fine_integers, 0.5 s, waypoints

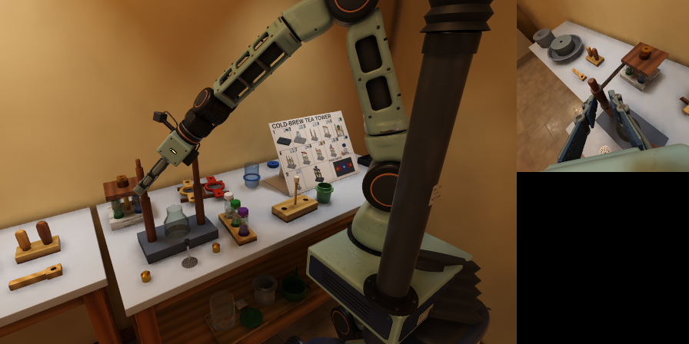R 461 409 951, 41 56 -72, 80 -60 -1, 28. Base. Camera -260 537 1278, 76 -51 -40, -56 -83 -1
46141,40919,95123,-23575,-11826,-9394,2796,0,0,0

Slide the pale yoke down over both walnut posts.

47258,35691,99109,-24313,-11705,-8825,2855,-4,14,0
